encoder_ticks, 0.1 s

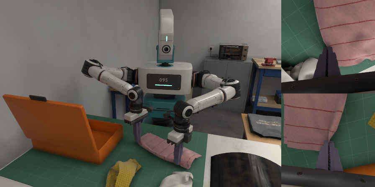R joints 115 30 -116 111 -74 69 13, 410 -107 29, 1 3 -100, 86 -51 -1, 2. L joints 99 20 -102 71 -77 84 -71, 545 103 28, -3 -5 -100, -86 51 0, 2. Torso joints 404. Base. Camera 1317 96 629, -92 -19 -34, -19 98 -1
3357,2391,725,3308,1210,2836,2201,2,3169,2279,893,2860,1177,3001,1241,2,404,0,0,2048

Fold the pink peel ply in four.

3365,2393,733,3307,1221,2847,2197,1,3177,2279,897,2859,1182,3010,1241,0,404,0,0,2048
